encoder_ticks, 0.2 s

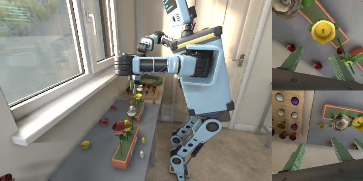R joints 133 38 -110 122 -86 70 -124, 424 -131 279, 17 8 -98, -44 90 0, 63. L joints 111 21 -99 112 80 -88 128, 419 57 202, 16 10 -98, -57 82 -1, 68. Torso joints 465. Base. Camera 135 946 590, 26 -89 -39, -96 -27 -3
3564,2485,796,3438,1074,2845,634,63,3313,2282,923,3326,2955,1050,3500,68,465,0,0,2048

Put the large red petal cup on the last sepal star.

3511,2421,766,3359,1007,2799,677,63,3327,2336,913,3293,2941,1076,3327,71,465,0,0,2048
